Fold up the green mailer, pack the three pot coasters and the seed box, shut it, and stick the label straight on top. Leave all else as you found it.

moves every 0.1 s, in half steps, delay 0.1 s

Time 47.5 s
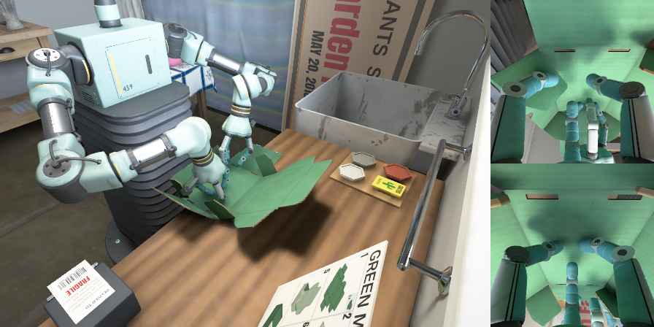C537 R482645407519596520457489590030t500477646i519509645m478513646e408596365 L490637436480594472598517488044t500530647i526486647m474485646e520600518

Rt500491504i522510506
Ri523511506 Li499499500
Rt500490504i524512506 L506494502i500498500
Ri525513506 L528480511
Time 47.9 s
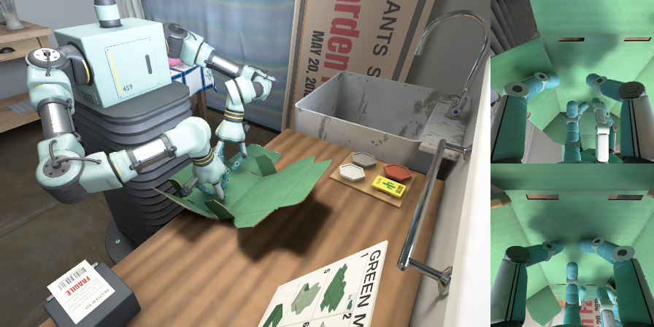C537 R482645407519596520457489590030t500477646i519509645m478513646e408596365 L486640434480594472598517488043t500530647i525486647m474485647e518602515

Rt500489504i525514506 L550468528
Ri526515506 L566460553
Rt500488504i527515506 L567460575i502498500
Ri527516506 L561464588496502504500i502499500
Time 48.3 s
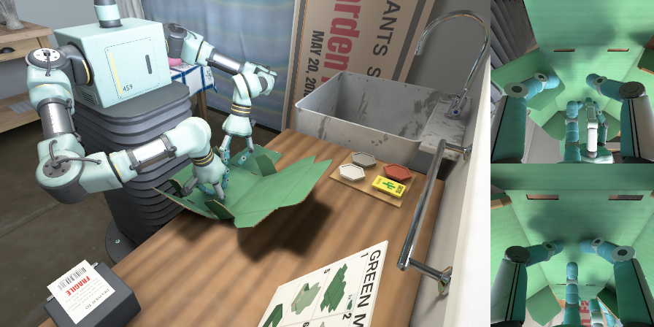C537 R482645407519596521457489590030t500477646i519509645m478513646e408596365 L491636437480594472598517488044t500530647i525485646m474485646e520599519

Rt500487504i528517506 L552468583488504511500t500503500i504498500m497498500
Ri528518506 L549472568476508518500i503499500
Ri529519506 L550470549467510525500t500505500i505498500m495497500
Ri529520506 L552470538461512529500m497498500
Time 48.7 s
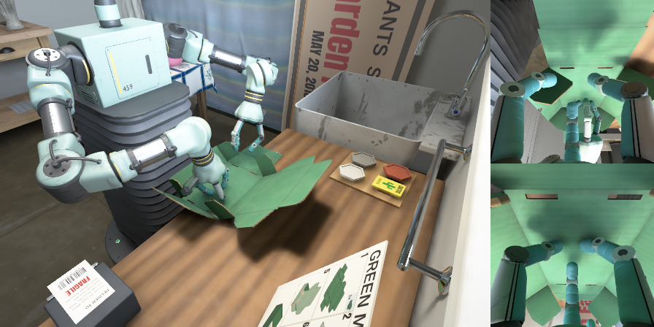C537 R482645407518596521457489590031t500476646i520509645m478513646e408596365 L501631450475590466596521485050t500533647i528483646m471483647e521596535

Rt500487504 L554468532457512531500t500505500i505498500m496498500
Ri530521506 L554468529455512532500
L554468529455512532500t500505500i504498500m496498500
Ri530522506 L554470527455512532500i503498500
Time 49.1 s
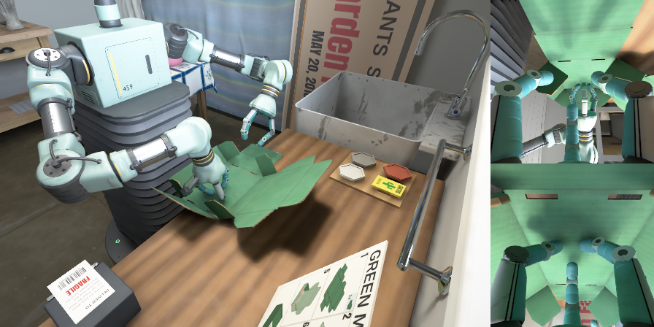C537 R482645407518596521457489590031t500476645i520509645m478513646e408596365 L508626455458576450591532473060t500538647i533481647m467481647e518599549

L547474523462510528500
Rt500486505i530523506 L532482515473508519500
hold
Ri531524505
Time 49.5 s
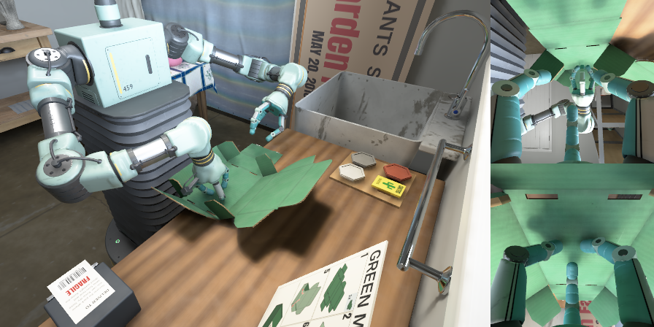C537 R482645407518596521457489590032t500476646i520510645m478513646e408596365 L515622458446559440584538462066t500541647i535480647m465480647e516602554

hold
hold
Rt500486504
Lt500503500i503498500m497498500
Lt500519501i517490501m483490501
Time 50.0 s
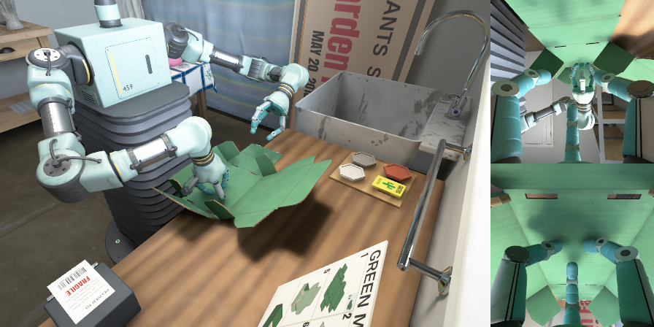C537 R482645408518596521457488590034t500476646i522513645m478513646e409596365 L515622458445557439584538460066t500541647i536480647m465480647e515602555

Ri529521505 Lt500544496i538478496m461478496
Lt500557484i547473488m452472488
Ri528520505 Lt500547479i543475481m457475481
Li527484483m473484483
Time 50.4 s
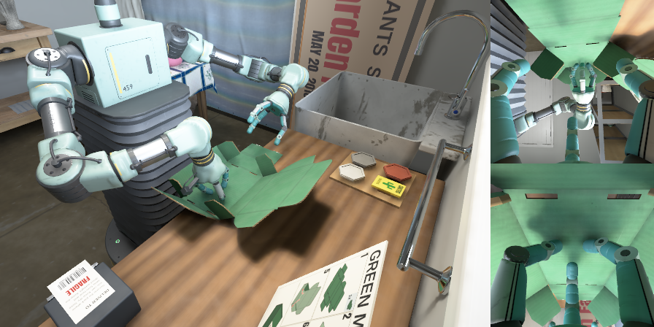C537 R482645408518596521457488590034t500476646i522513646m478513646e409596366 L515622458445557439584538461142t500582644i569460645m431460645e515602555

Lt500512491i513492490
hold
Lt500508493
Rt500485504
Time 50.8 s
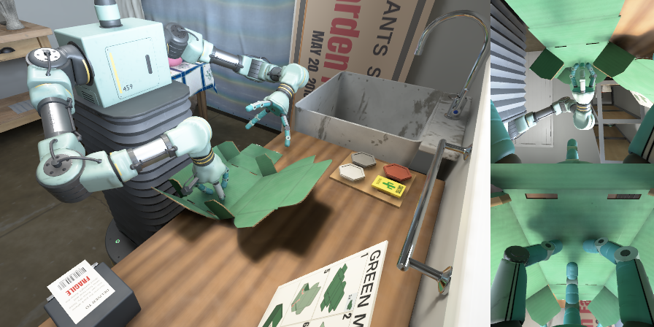C537 R482645408518596521457488590034t500476646i522513646m478513646e409596365 L515622458445557439584538461142t500607630i595445629m405445629e515602555

Ri528519505
L496506483497500503500
L490518457492504506500e497532458
Ri527519505 L484534424488508511500
L480546402482510514500
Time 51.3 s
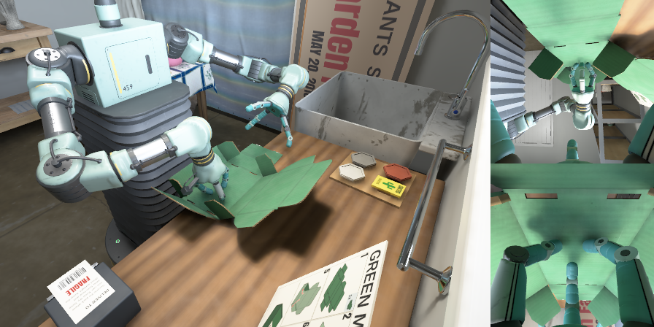C537 R482645408517596521457488590034t500476646i522513645m478513646e409596366 L515622457445557439583538460142t500609627i596444628m404445628e515603553

L474552397482510514500
L467552404488506511500
L463546419
L461536433
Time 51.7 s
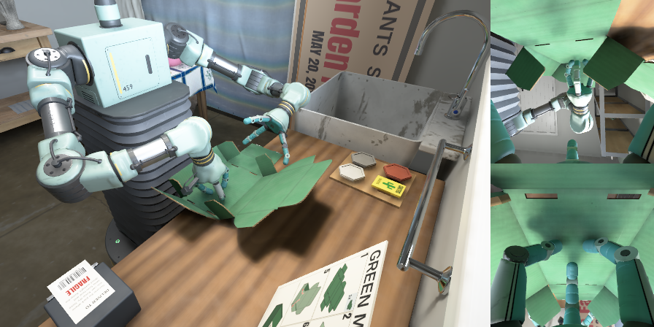C537 R482645408517596521457488589034t500476646i522513645m478513646e409596366 L511629442438547438578540452142t500609627i596444628m404445628e514611540

Ri526518505 L460522449
Rt500486503 L457512467499498499500
L454504486497498497500
Ri526518506 L452500506496498496500
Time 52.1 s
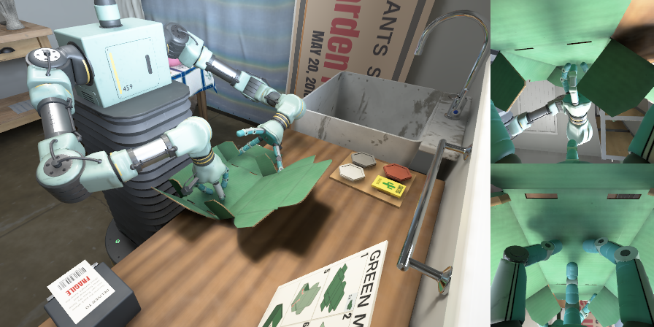C537 R482645408517596521457488589034t500476646i522513645m478513646e409596366 L506633434437546437577541452142t500609627i596444628m404445628e512615533

Rt500486504 L453498517494498495500
L452498521494494495500
L455498511494486495500
Rt500487504i525518506 L460502497497474495500
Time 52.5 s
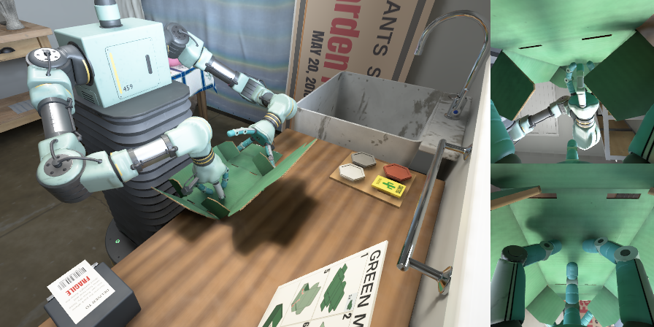C537 R482645408517596522457488589034t500475645i522512645m478513646e409596366 L499634435439546435579537452142t500610627i596444628m404445628e510618538

L471496488497472500500t500497502i498502502m502501502
L485486487496478510500t500495503i494504505m506503505
Rt500487505 L498474490496486520500t500493505i492505507m508505507
Ri524518506 L508464494495492527500t500492506i491505508m509505508
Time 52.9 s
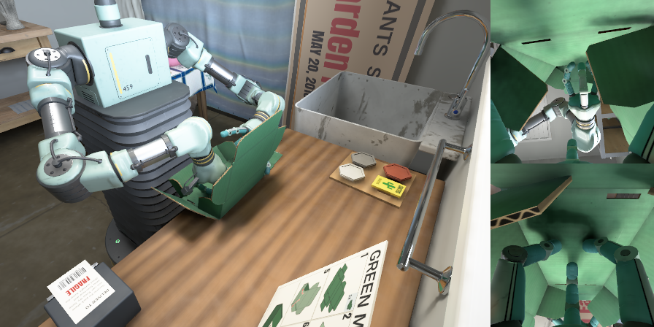C537 R482645408517596521457488589034t500475645i522512645m478513646e409596366 L495634435448546428585535460142t500610627i595445629m405445629e506622543

Rt500488505 L514460494493496529500m507504505
L515460495492496527500t500492505i487503508m507504504
L515468498492498525500i486503508m506504503
L514478502490498523500t500490507i484505509m508505504
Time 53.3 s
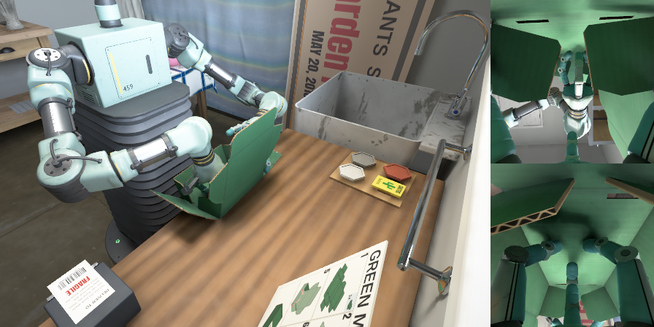C537 R482645408517596521457488589034t500476646i522513645m478513646e409596365 L497629434446536424581545463142t500605630i593449632m416451638e505623543

Ri523517506 L512486505490498518500
hold
L504494501t500492506i491505505m503502501
Ri523516506 Lt500494504i494504503m500500499
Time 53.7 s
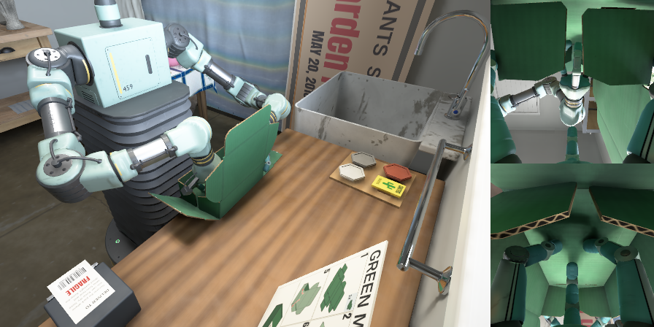C537 R482645408517596521457488589034t500476646i522513645m478513646e409596365 L498627435443528423577551462142t500600634i584451637m423456641e504625543

Rt500486504 Lt500496503i496503502m497498498
Lt500497502i498501501m495497497
Ri522516506 Lt500498501i499501501m495497497
Lt500499501m495497498
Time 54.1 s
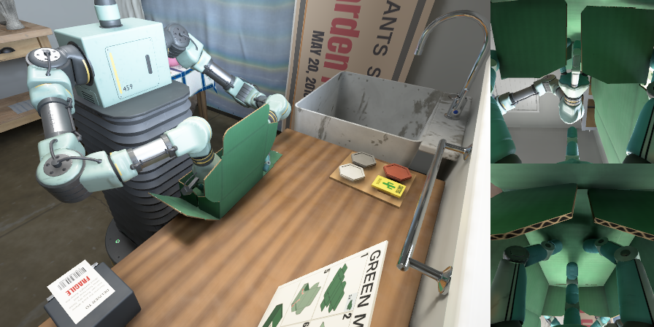C537 R482645408517596521457488589034t500476646i522513645m478513646e409596365 L499626435443526422577552461142t500599635i583452637m422455640e503625543

Li499501501m496498498
hold
Ri522515506 Li499500500m499499499
Lm499499499
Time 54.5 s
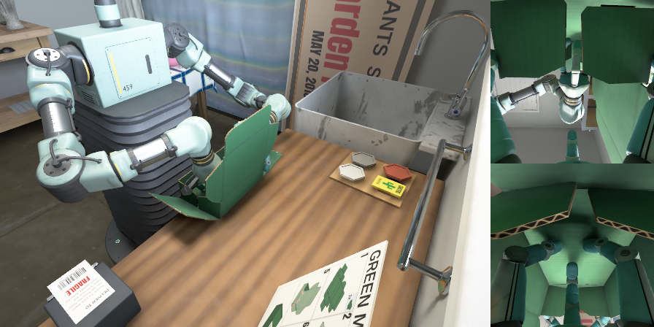C537 R482645408517596521457488589034t500476646i522513645m478513646e409596366 L499626435443526422577551461142t500601635i584451637m417452638e503625543

R488528505 Li499501500m499499499
R488510505t500485504i522516506m499501500 Li499501501
R485490502507502504500
R483470498510504501500t500485503i523516505m498501500 Lt500498501
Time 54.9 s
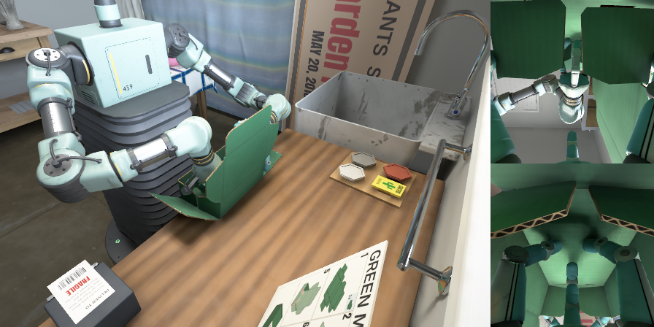C537 R482645408517596521457488589035t500475646i522513646m478513646e409596365 L499626435443526422576552461142t500601635i585450635m416451637e503625543

R478448486515506495500t500486502i523514503m497501500
R473428476521508489500t500495500i517508501m498501500
R470410468526508483500t500504498i498496498m496502500
R467406465529510483500t500506497i495495498m496503500
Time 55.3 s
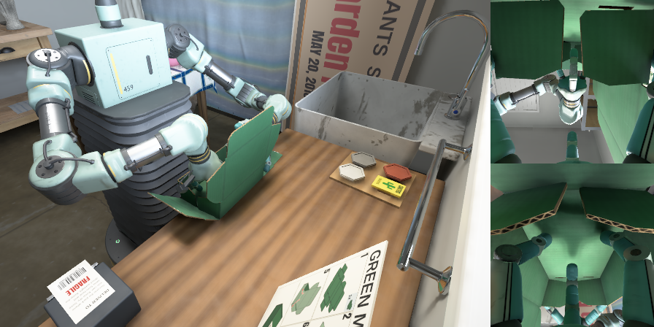C537 R480640407518595527459482589065t500459649i544528651m475514646e405594363 L499626435443526422576552461142t500600635i586449635m416451637e503625543

R464410463530510481500t500514495i503499498m508496496
R461416460530510484500t500499499i501499497m495503500
R453424456533512484500i492495498
R445430451536516484500t500491501i491495498m490506502 L497498500
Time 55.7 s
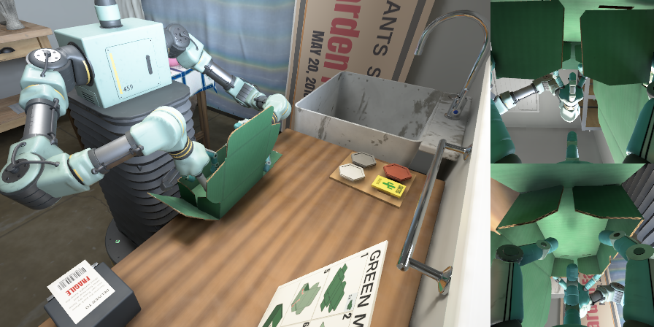C537 R475626402528588539462473588055t500470645i543525648m476514645e394593359 L499626435443526422576552461142t500601634i586449635m416451637e503625543

R433442443542522486500t500495501i494497499m493504501
R418454435546528487500t500497500m496502500
R406468428552532490500t500496500i502501500m496502500
R398476423553534491500t500498500i501500500m498501500
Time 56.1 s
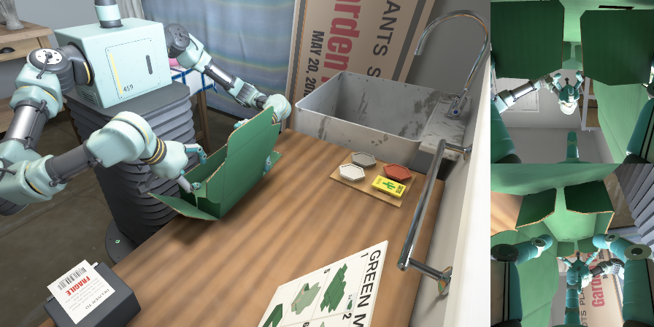C537 R467617394539576552468458585063t500461647i534520647m466520647e378595356 L499626435443526422576552461142t500601634i586449635m416451637e503625543

R395482420556534491500t500495500i505502500m495503500
R392486420556534491500t500498500i502501500m498501500
R396494427556536491500t500494500i505503500m495503500e360510534
R403506441555536492500t500498500i502501500m499501500
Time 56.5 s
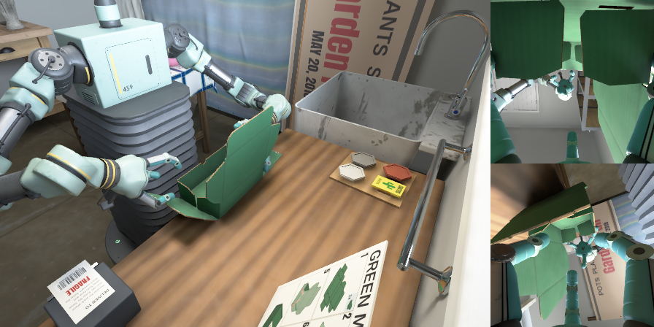C537 R452613383552557563479437575071t500457647i538521647m462522646e354598358 L499626434443526422576552461142t500601634i586449635m416451637e503625543

R414526461559532491500t500494500i505503500m495503500
R427548483565528490500t500499500i502501500m498501500
R441574506572526489500t500494500i506504500m494503500
R452596527576524490500t500499500i502501500m498501500
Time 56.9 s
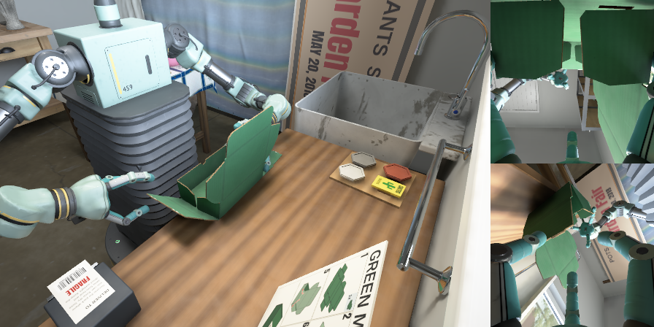C537 R440614375564538566487420559078t500452647i541523647m459524646e336600364 L499626434443526422576552461142t500601634i586449635m416451637e503625543

R466606542569522492500t500495500i505503500m495503500
R480604549558518492500i503502500
R499588550538512493500
R517570547
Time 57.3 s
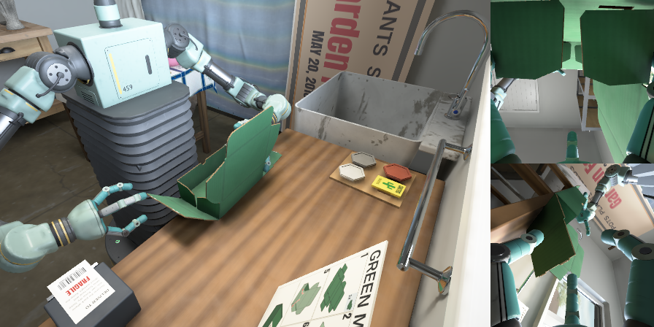C537 R433629379575507566488404524089t500448647i546526647m454526647e329612375 L499626434443526422576552461142t500601634i586449635m416451637e503625543

R538534544503498500500
R558496540487490502500
R575466539475484504500
R587450537466478502500e584492454 Li498503502
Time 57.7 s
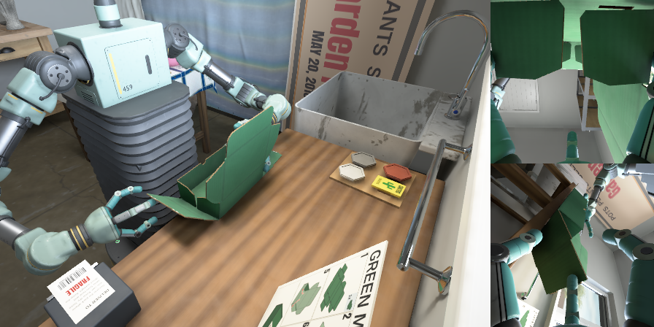C537 R437637386576501566486402517091t500447647i546527647m453527647e332620379 L499626434443526422576552461142t500601634i586449635m416451637e503625543

R590452531457472497500e602488449 Lt500495503i494505505m504502503e497506495
R587460526450466493500e616486448 Lt500493504i490508507m508505505
R566472519456470493500e598484456 Lt500491505i487510508m511507506
R542482510e565486472
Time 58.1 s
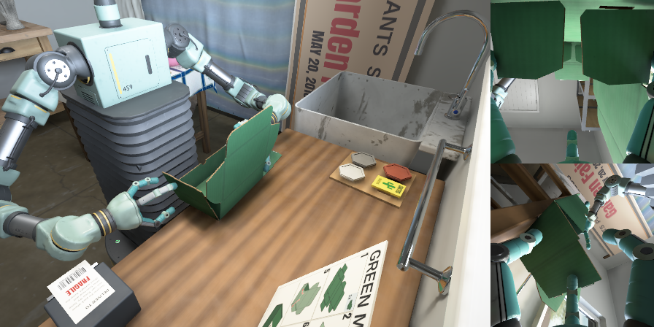C537 R450631391566514574482407533091t500447647i546527647m453527647e345619372 L499626434443526422577552461142t500599635i584450637m419453639e503626543

Lt500492505i491507505m507504504
Lt500489507i490509506m508505505
Lt499491506i494507505m503502503
Lt499493504i497506503m499499500
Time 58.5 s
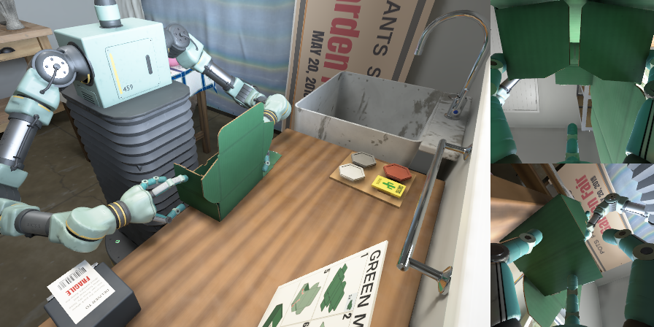C537 R455629392560522577477413543091t500447647i546527647m454527646e352617369 L499626434443526422577552461142t500596638i577454641m429459644e503626543

Lt499494503i499505502m495497498
Lt500495503i499505502m494496498
Li499504502m495497498
Lt500496502i498503502m496498498
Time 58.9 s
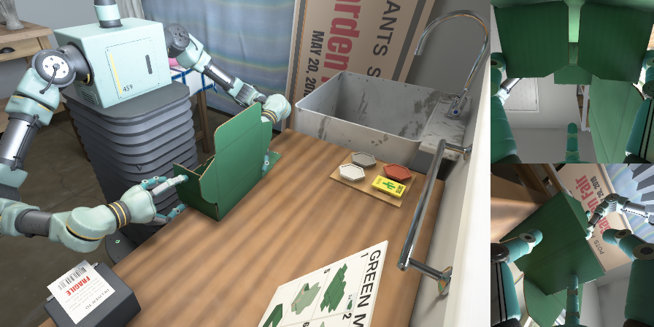C537 R455629392560522577477413543091t500447647i546527647m454527646e352617369 L499626434443526422577552462142t500594639i579453640m427458644e503626543

R497498503
hold
R497496503 Lt500497502i497503502m499499499
R497496503 Lm499499499
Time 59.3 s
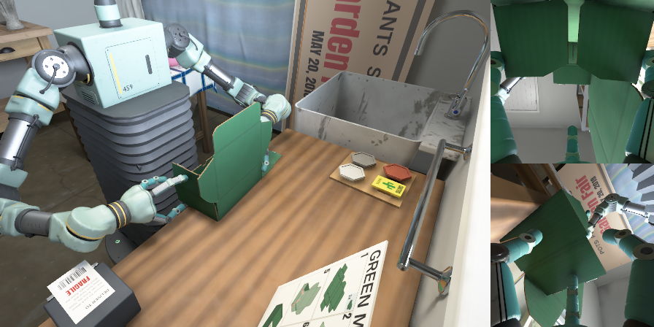C537 R455629392560522577477413543091t500447647i546527647m454527646e352617369 L499626434443526422577552461142t500594639i580453640m423456642e503626543

hold
Lt500497501i498502501
hold
Rm499500501
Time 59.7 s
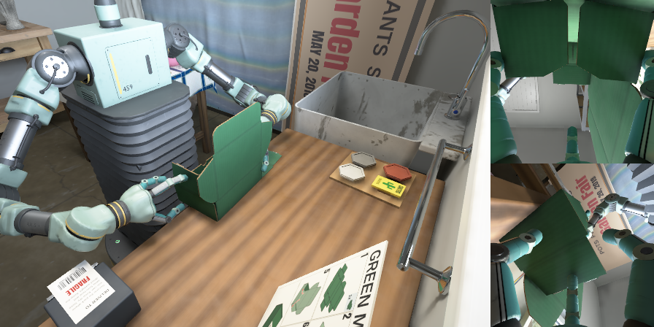C537 R455629392560522577477413543091t500447647i546527647m453527646e352617369 L499626434443526422576552461142t500594640i580452640m422455642e503626543

hold
R504496504499492499500
R513492509497476497500
R523490513493460496500
R529490512488452492500m500500499
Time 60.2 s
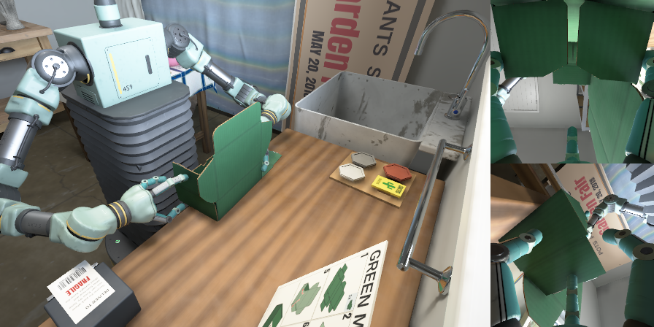C537 R455629393558522578476413543092t500447647i546527647m453527647e354617368 L499626434443526422577552461142t500594639i581452639m422455642e503626543

R530494508481452488500
R526498501473460479500
R524502494466470472500
R524508491461480466500
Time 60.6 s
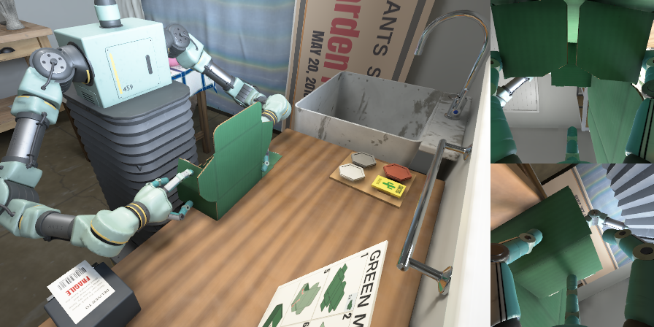C537 R459629394540526588461418542091t500447647i546527647m453526646e369614365 L499626434443526422576552461142t500594639i581452639m422455642e503626543

R526512489458488463500
R528514490458498460500m499501500
R526516491461504466500t500503500i497498500m504498500
R525516496467510474500t500511499i486492499m514491499
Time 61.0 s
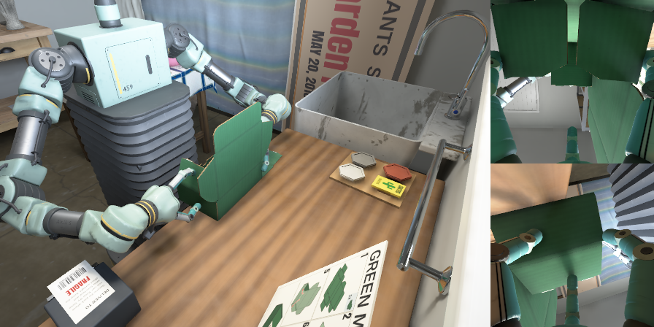C537 R463631392538536585444436552092t500447647i546527647m453528646e373611363 L499626435443526422577552461142t500594639i581452639m422455642e503626543

R521518497472514486500t500519498i476486496m525484496
R519518503478516494500t500530493i464479488m538477488
R516518503480516498500t500497501i505503501m497500501
R510518504483512504500m486506504
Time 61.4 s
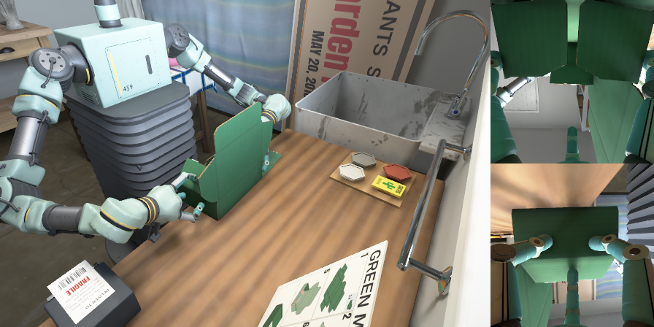C537 R467633391547544576440452564046t500466644i524514643m473517643e371612364 L499626435443526422577552461142t500594639i581452639m422455642e503626543

R506520505482506508500t500486503i519511505
R505514507485502511500i507504501m487506503
R503514508480500514500t500503500i499500500m495502502
R505516510471500520500
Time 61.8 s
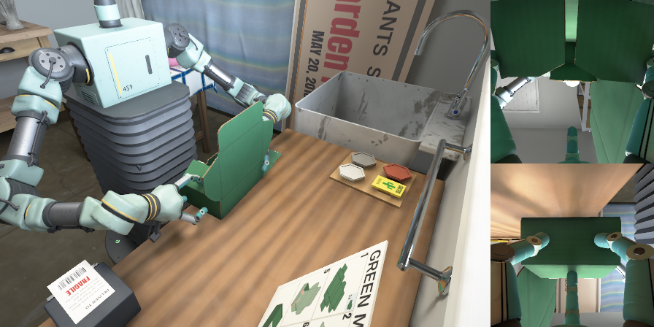C537 R468636391549551570444457571073t500456646i537521646m460523647e370612363 L499626435443526422576552461142t500594639i583452638m422455642e503626543

R505518512462500528500t500500501i499500500m499500500
R505518512455502532500t500504499i493496498m509496498
R505518512451502537500i493496499
R505518512450502538500m509495499
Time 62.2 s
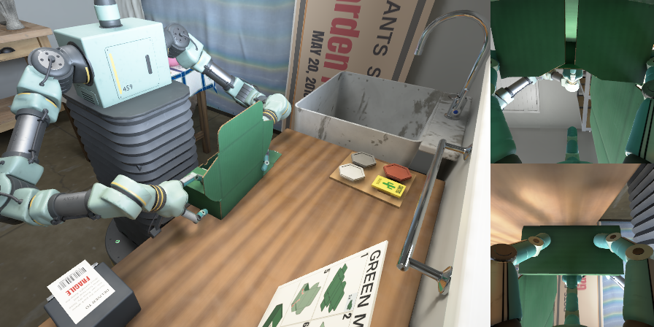C537 R469638391543566561448463577072t500459647i535520646m457525646e374608361 L499626435443526422577551461142t500594639i583452638m422455642e503626543

R504518511451500537500i498498500
R503516508454500534500t500501500
R500512506457500531500t500505499i495497499m511494499
R499512504459502528500t500507499i494497499m512493499
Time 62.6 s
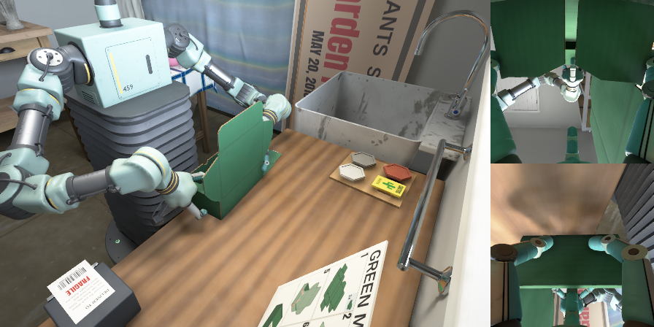C537 R469641393530585543454474585062t500462645i529517645m460523646e383601359 L499626435443526422576551461142t500594639i582451638m422455642e503626543

R499510504462502528500t500507499i493496498m512493499
R499508501465502525500t500507499i493496498m512493498
R500506500466500523500t500507499i492495498m512494498
R499506501467500522500t500508499i492495498m511494498
